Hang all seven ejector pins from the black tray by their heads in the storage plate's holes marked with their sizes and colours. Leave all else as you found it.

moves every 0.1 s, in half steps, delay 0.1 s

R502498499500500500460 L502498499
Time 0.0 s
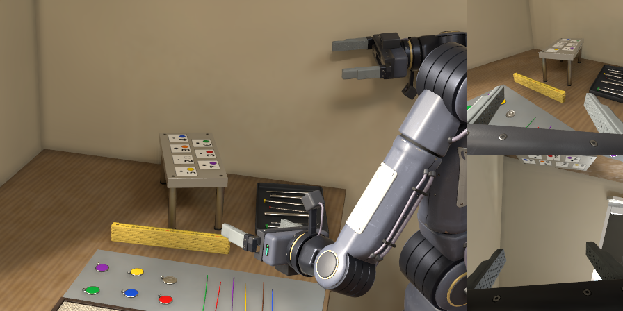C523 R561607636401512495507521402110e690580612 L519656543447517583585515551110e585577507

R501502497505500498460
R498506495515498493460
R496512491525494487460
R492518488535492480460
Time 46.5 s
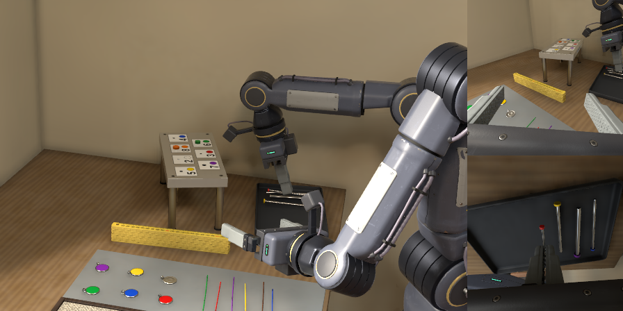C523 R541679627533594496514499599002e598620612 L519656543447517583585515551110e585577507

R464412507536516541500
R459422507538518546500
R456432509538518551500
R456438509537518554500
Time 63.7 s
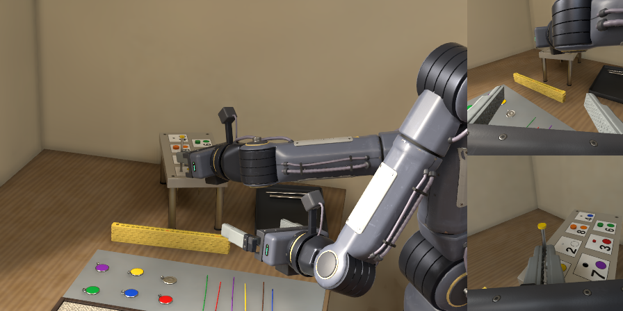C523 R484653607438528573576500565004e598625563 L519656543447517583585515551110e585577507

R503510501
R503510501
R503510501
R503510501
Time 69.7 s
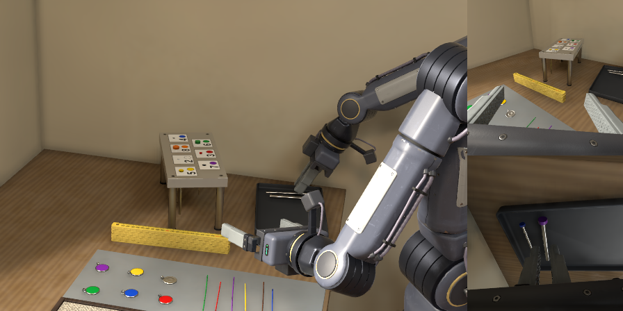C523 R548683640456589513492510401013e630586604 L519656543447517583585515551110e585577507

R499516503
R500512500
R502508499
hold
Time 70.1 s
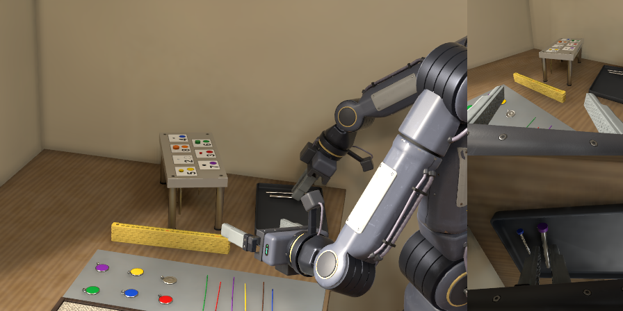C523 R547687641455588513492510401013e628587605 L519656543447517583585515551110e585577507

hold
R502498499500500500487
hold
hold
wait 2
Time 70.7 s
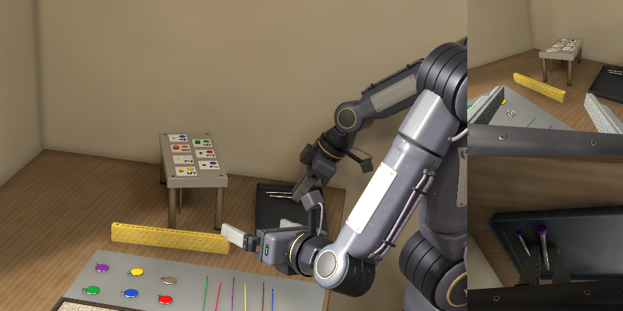C523 R547688640455589513492510401013e628588605 L519656543447517583585515551110e585577507

hold
hold
R504500500
hold
hold
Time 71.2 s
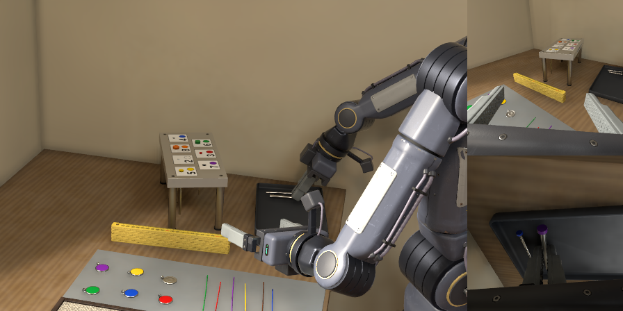C523 R547688641455588513492510401005e628587605 L519656543447517583585515551110e585577507

R502500499
R502498499
R502484499
R499466498
R493446494503496501500
R487432490509490500500
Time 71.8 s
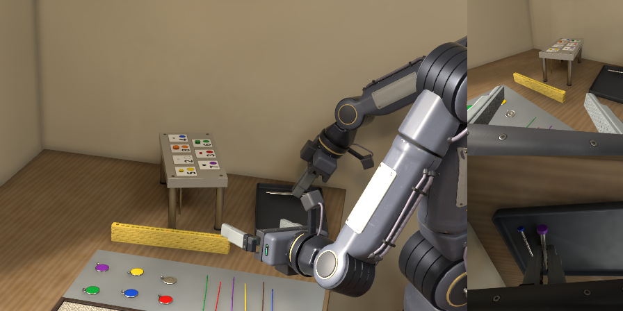C523 R547685641455589513492510401005e629587604 L519656543447517583585515551110e585577507

R478422486523476498500e521486473
R471418480536462497500e518488468
R469426479543454494500
R469440481545454493500
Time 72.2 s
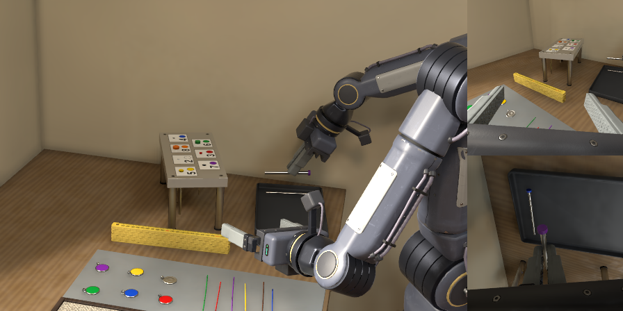C523 R542669637454587519509526404005e634584598 L519656543447517583584515551110e585577507

R470450483547454492500
R472454482546454490500
R472458482547454488500
R470462483548456485500
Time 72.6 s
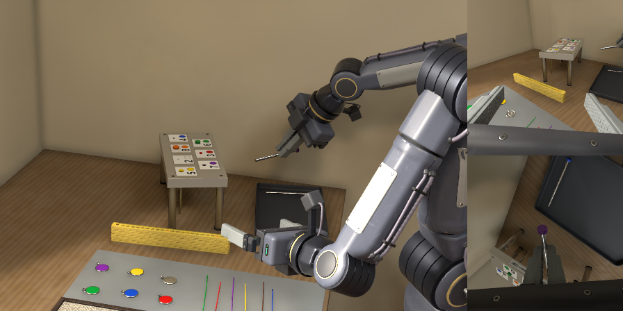C523 R535658633450581531542553426005e634583592 L519656543447517583585515551110e585577507

R470466483549458482500
R470466483549460482500
R470468483550460480500
R470470483549462478500
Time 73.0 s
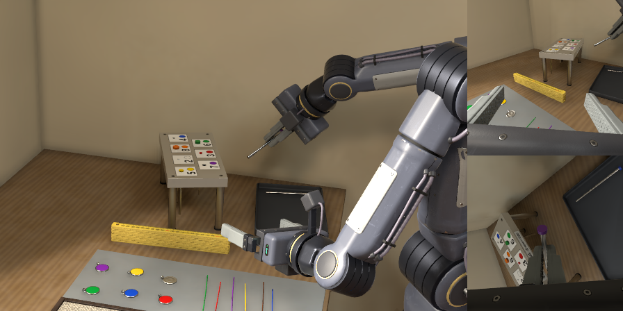C523 R529651630449575541565566461005e631585585 L519656543447517583584515551110e585577507

R468472482550462475500
R465474481549464473500
R465476481549466473500
R463478481549468472500
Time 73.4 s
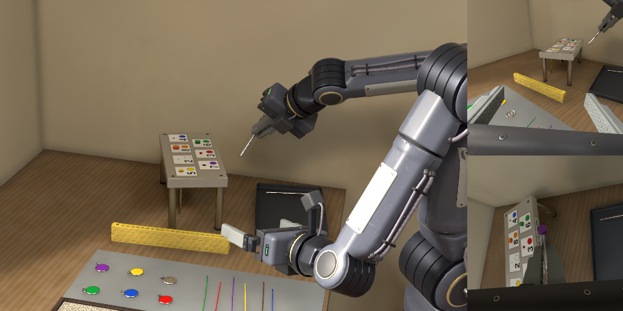C523 R521645626447566554582556512005e627588580 L519656543447517583584515551110e585577507

R460480479550468469500
R455486478550470469500
R448492477547474468500
R441498476543476470500
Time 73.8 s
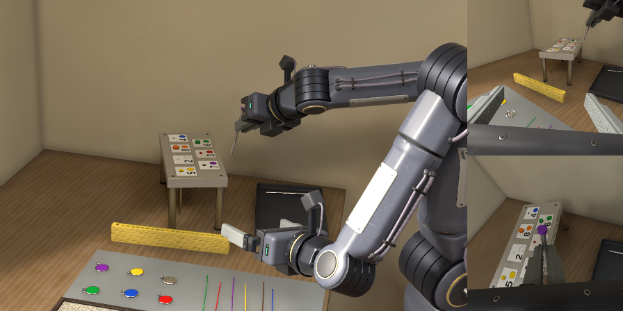C523 R512641621447556564584526547005e619594575 L519656543447517583584515551110e585577507

R441508480529484481500
R449518483514492492500
R465518490505498498500
R477516493
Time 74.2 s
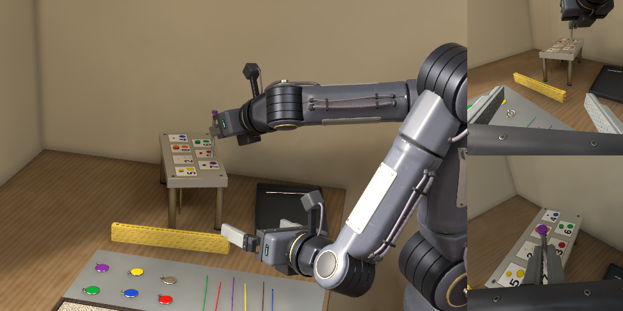C523 R500642617448549569580501560005e608605573 L519656543447517583584515551110e585577507

R492508497
R500502500
hold
hold
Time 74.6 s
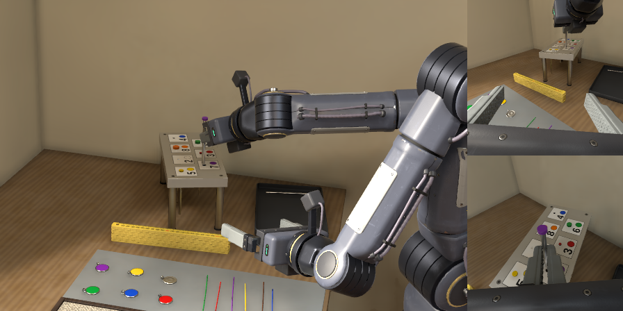C523 R496645616448549570580500560005e605609573 L519656543447517583585515551110e585577508

R504498498
R506498495
R506498495503498501500
R505498498
R504500498500500500500
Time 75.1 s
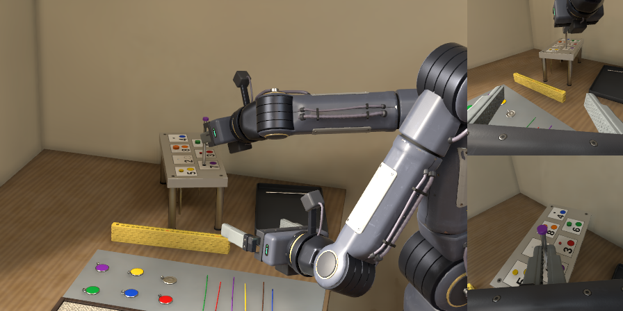C523 R496645615447549570580500560005e605608573 L519656543447517583585515551110e585577507

R502502499
hold
R503500501
hold
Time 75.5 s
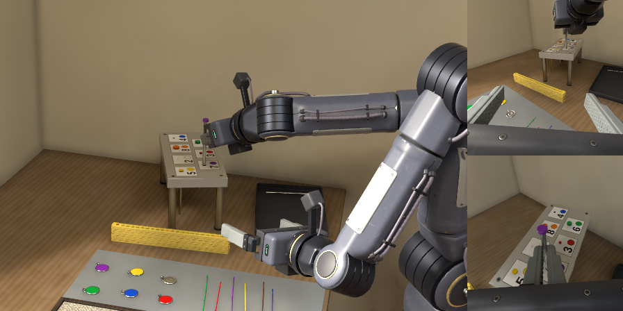C523 R496646615447548570580500561005e605609573 L519656543447517583585515551110e585577507

hold
R504500498
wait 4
R503500501
hold
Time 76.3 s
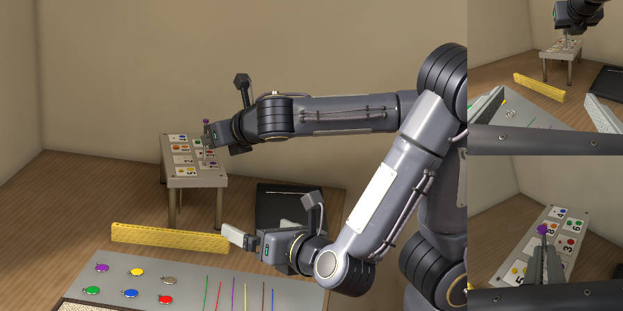C523 R496646615447548570580500561005e605609572 L519656543447517583585515551110e585577507

R503502501
hold
R504500498
hold
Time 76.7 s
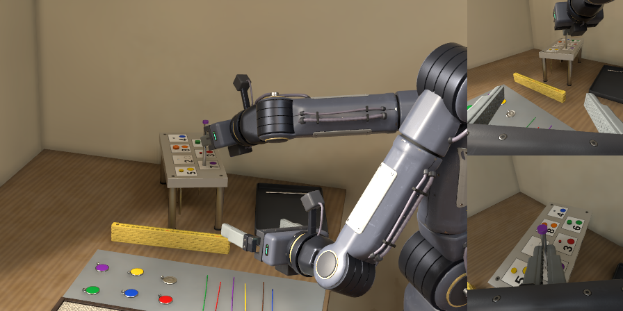C523 R496647615447548570580500561005e605609572 L519656543447517583585515551110e585577507

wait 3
R503498501
R503502501
R503506501
R502510499
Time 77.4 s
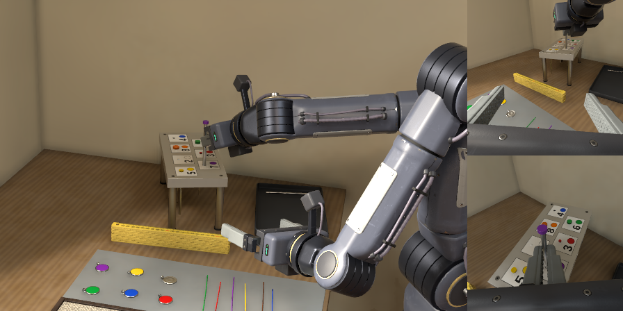C523 R496647615447548570580500561005e605609572 L519656543447517583585515551110e585577507

R502508499
R502508499
R503510501
R503512501
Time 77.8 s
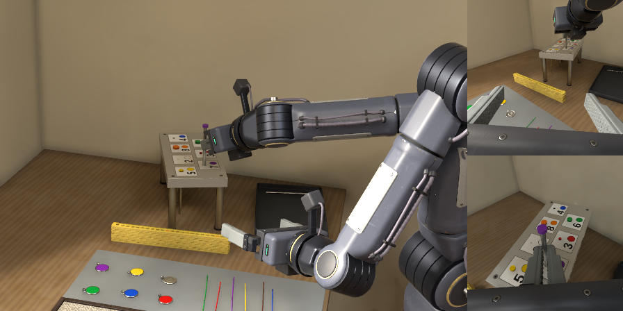C523 R496649615447548570580499560005e605609572 L519656543447517583585515551110e585577507

R503514501
R503510501
R503512501
R503508501
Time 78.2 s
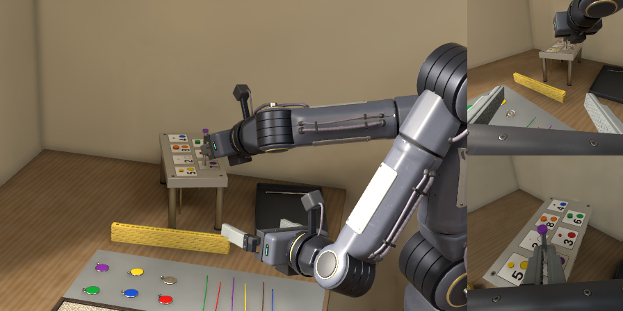C523 R496652615447548570580500561005e605610571 L519656543447517583585515551110e585577507

R503510501
R503512501
R503510501
R503512501
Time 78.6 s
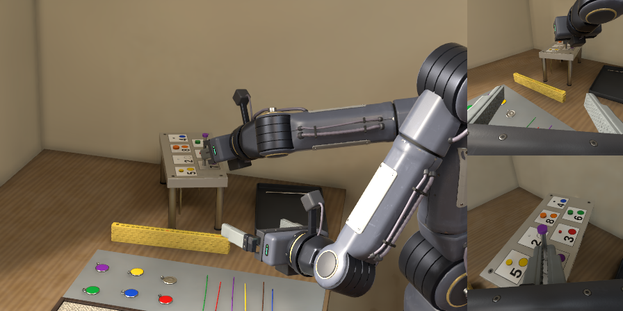C523 R496654615447548570580500561005e604611570 L519656543447517583585515551110e585577507

R503508501
R503508501
R503508501
R503506501
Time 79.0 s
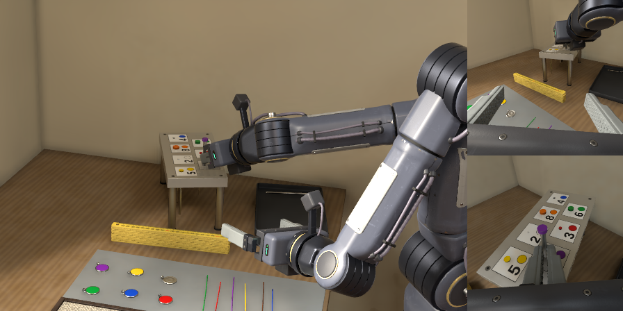C523 R496657615447548570580500561005e604611570 L519656543447517583585515551110e585577507

hold
hold
R503498501500500500510
hold
hold
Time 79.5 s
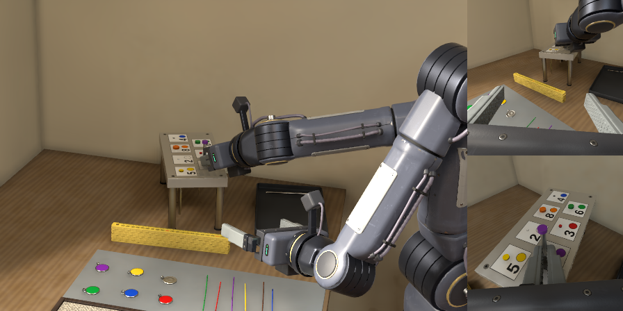C523 R496658615447548570580500561005e604612570 L519656543447517583585515551110e585577507

hold
hold
R502498499
hold
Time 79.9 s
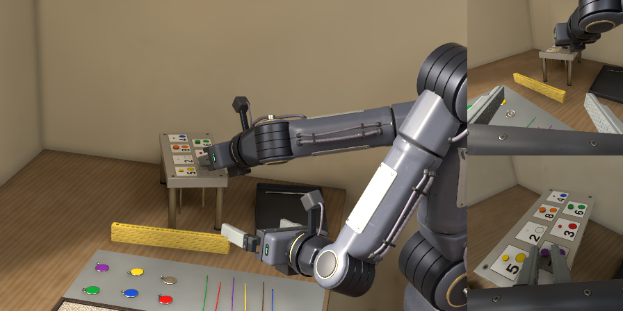C523 R496658615447548570580500561015e604612570 L519656543447517583585515551110e585577507

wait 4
R504498498
hold
hold
R502498499
hold
R506494495
R518488487
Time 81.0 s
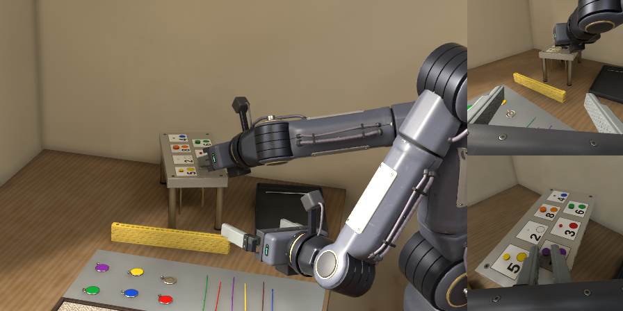C523 R496658615447548570580499561015e604612570 L519656543447517583585515551110e585577507

R535482484497502503500
R552480488489506509500
R561484499475512518500
R560490512460520524500
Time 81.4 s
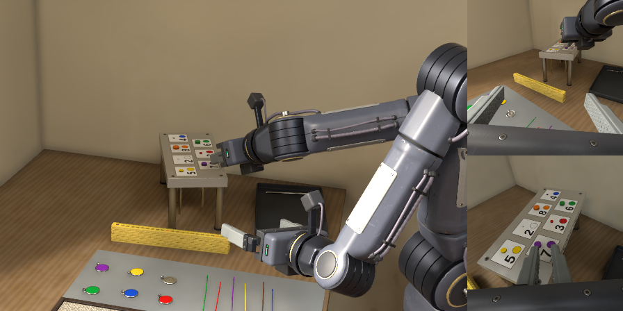C523 R504655612447550569581507558015e609606567 L519656543447517583585515551110e585577507

R555498521451526528500
R549502526450528529500
R545506526450530529500
R540508526449532527500
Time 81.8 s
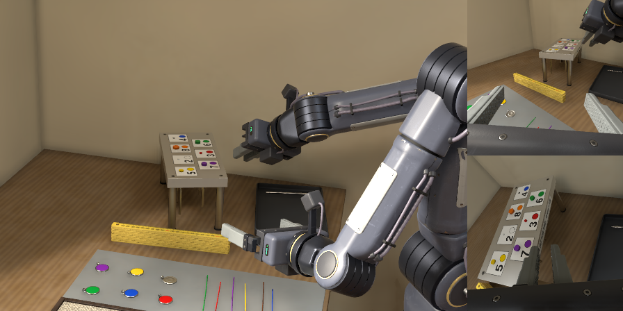C523 R515655617447561559585540534015e619596570 L519656543447517583585515551110e585577507

R539508529450534525500
R539508529450536525500
R536510528451536522500
R534512527452536519500e520480550
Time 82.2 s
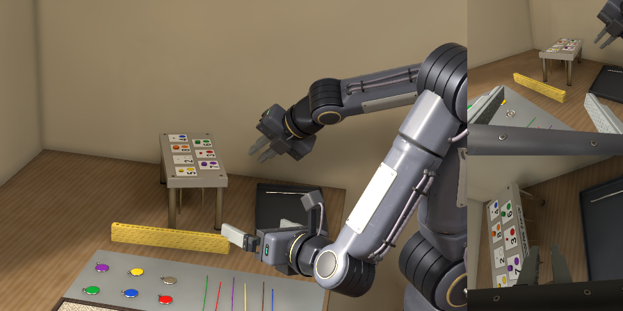C523 R523657623448571548579561493015e625589578 L519656543447517583585515551110e585577507

R535514530451540518500
R535514530450540516500
R535516528451540513500
R534516531453542512500
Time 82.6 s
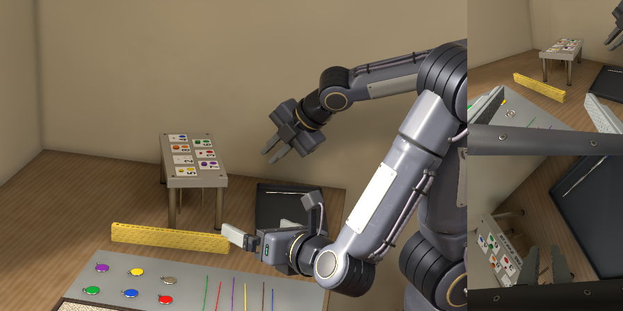C523 R530660629451580534562560450015e629586588 L519656543447517583585515551110e585577507

R534520531454544510500
R534522533453544508500
R535524535454544505500
R535528535455546503500
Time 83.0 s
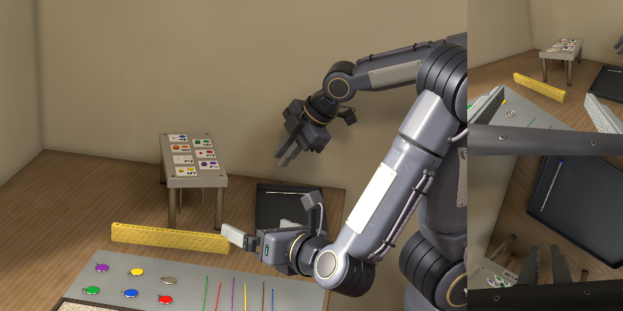C523 R536665636455587521537540416015e631585597 L519656543447517583585515551110e585577507

R536536536457546502500
R536544536459544501500
R533550535467534499500
R525552526482520499500
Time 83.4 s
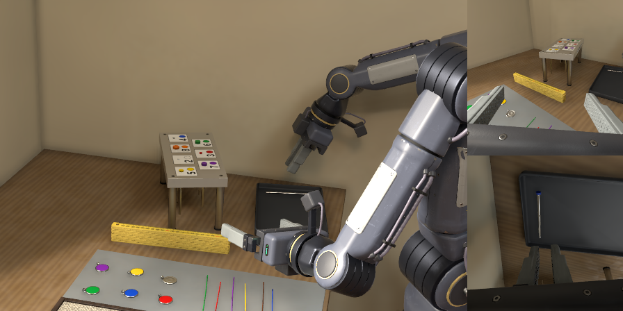C523 R543673644459591507505510401015e631586607 L519656543447517583585515551110e585577507

R516546517493508499500
R510536508
R506520504
hold
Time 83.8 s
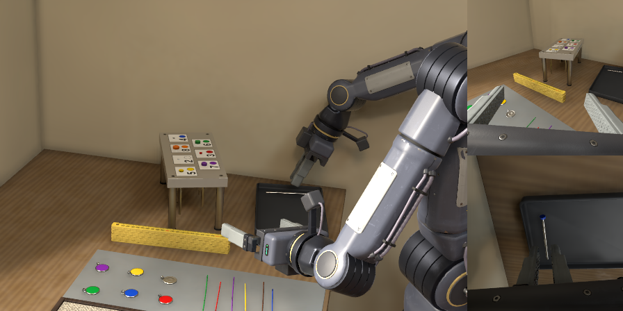C523 R546683647460591504499505400015e629589612 L519656543447517583585515551110e585577507

R502500499
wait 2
R498510501
R496520502
R496522502
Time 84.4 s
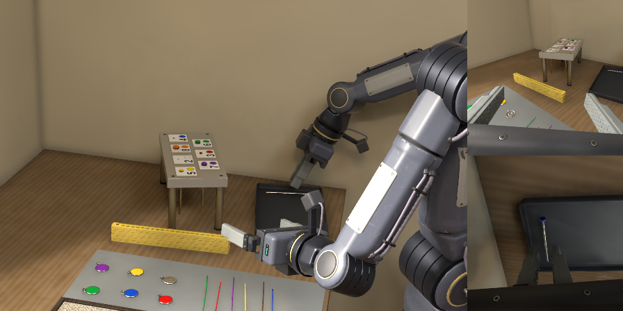C523 R546684647460591505500505400015e628589612 L519656543447517583585515551110e585577507

R498516501
R502512499
R502508499
hold
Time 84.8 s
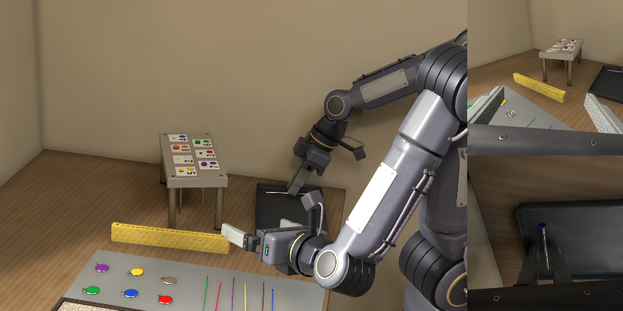C523 R545688647460591505500505400015e626591613 L519656543447517583585515551110e585577507

R502500499
R502500499501500502485
hold
hold
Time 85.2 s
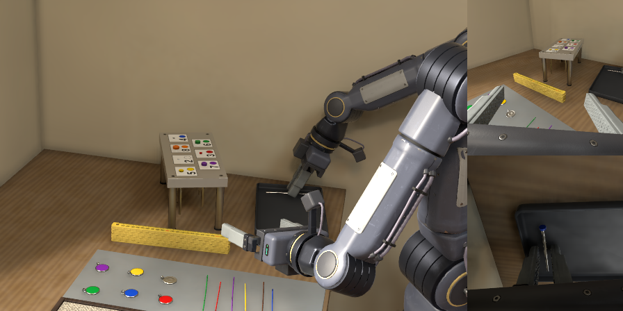C523 R545689647460591505500505400015e626591613 L519656543447517583585515551110e585577507

hold
hold
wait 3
R502484499
R500466500502500499500
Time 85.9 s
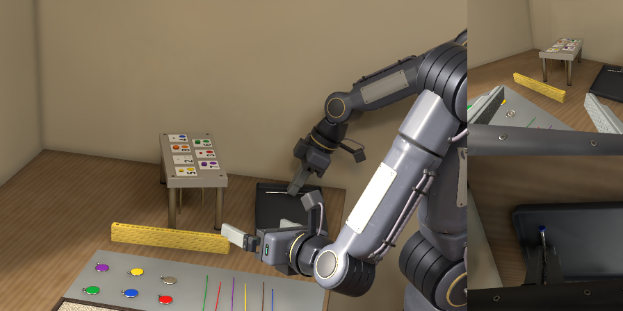C523 R545689647459591505500505400003e626591613 L519656543447517583585515551110e585577507

R492444501504496500500
R483432501507490501500
R470422502518474505500
R462420504531458506500
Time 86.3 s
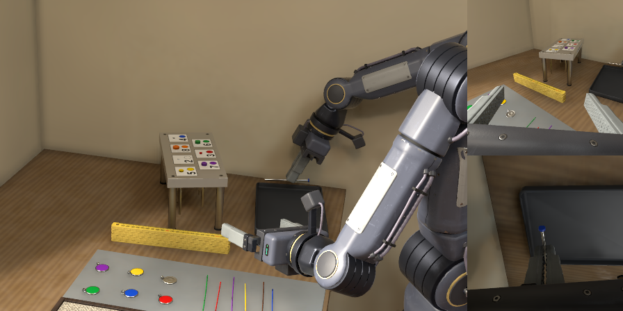C523 R543679647459591506503508400003e628589611 L519656543447517583585515551110e585577507

R460430505538450507500
R460440503543448507500
R464450503542450505500
R464456503544450505500
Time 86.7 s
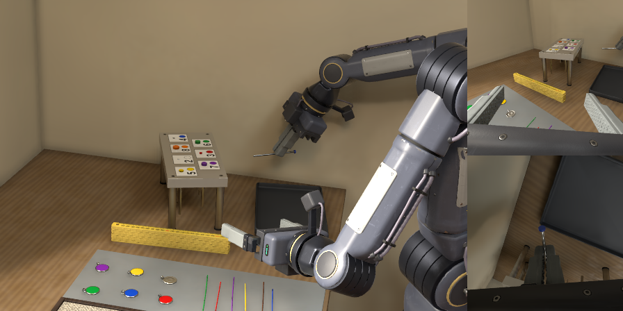C523 R535665648452587513531530410003e630587609 L519656543447517583585515551110e585577507

R465460505545452502500
R464462503547452501500
R466466502548454498500
R466468502548456498500
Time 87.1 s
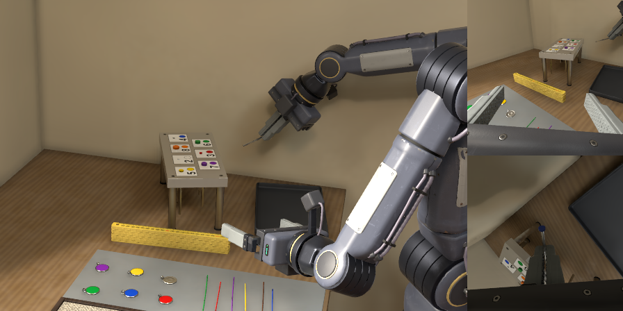C523 R526655649443579522561558446003e630587609 L519656543447517583585515551110e585577507

R463470501549456498500
R464470503551458497500
R463472501552458494500
R461472502554460493500
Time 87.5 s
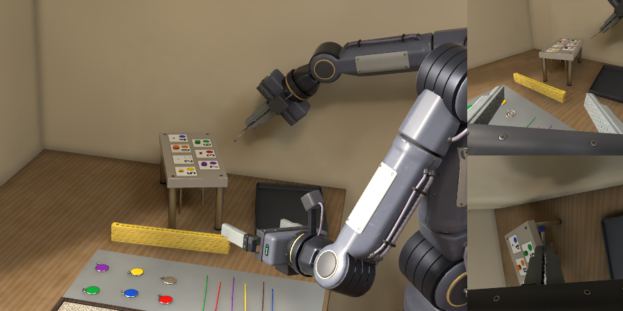C523 R518649649436571530573568492003e628588608 L519656543447517583585515551110e585577507

R460474503556462493500
R461478502555464491500
R459478501554466489500
R457480502554468489500
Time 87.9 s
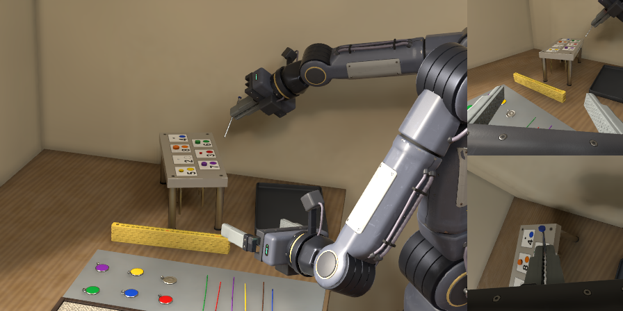C523 R509644650431561538572557540003e623591606 L519656543447517583584515551110e585577507

R452482502558468487500
R448486501558470487500
R441492500556472488500
R436498498550478489500
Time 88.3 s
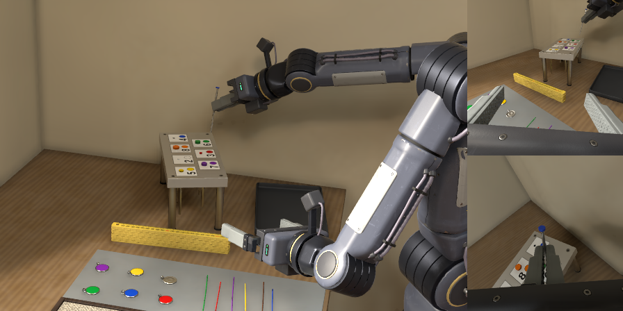C523 R498641650426551544562525574003e616596604 L519656543447517583584515551110e585577507

R437508497533486492500
R444516497518494496500
R462518497506498499500
R479514496
